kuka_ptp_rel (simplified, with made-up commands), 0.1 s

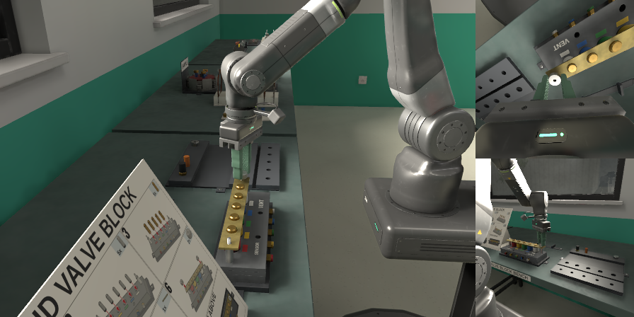R joints -17 30 98 0 52 42, 487 65 924, 0 0 -100, 41 91 0, 24. Torso joints 432. Base. Camera 413 902 1316, 9 -91 -40, -100 -9 -1

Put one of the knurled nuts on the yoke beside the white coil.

PTP_REL {A1 -0.01, A2 0.07, A3 0.07, A4 0.00, A5 -0.14, A6 0.01}
GRIP(0.5)
